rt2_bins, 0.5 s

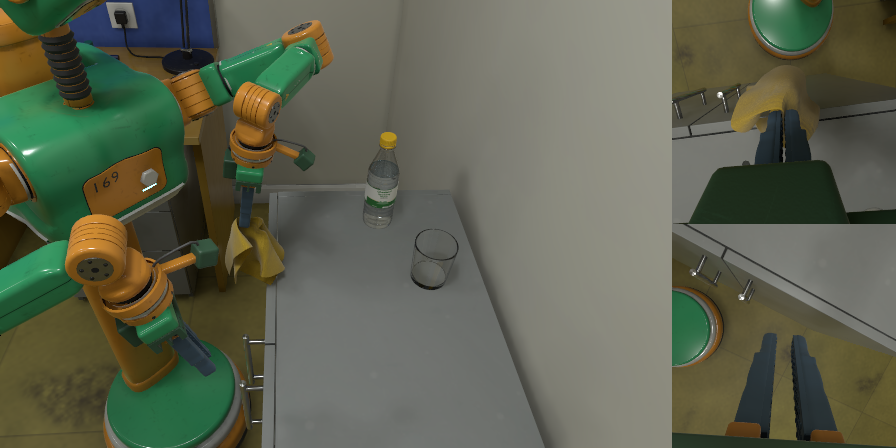R 428 -99 159, 20 24 -95, 92 -39 9, 13. L 256 126 146, -14 -8 -99, -68 73 4, 2. Camera 761 -264 738, -45 57 -69, 76 65 5

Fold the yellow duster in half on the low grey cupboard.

0 128 128 128 128 128 128 215 126 126 128 124 126 132 255
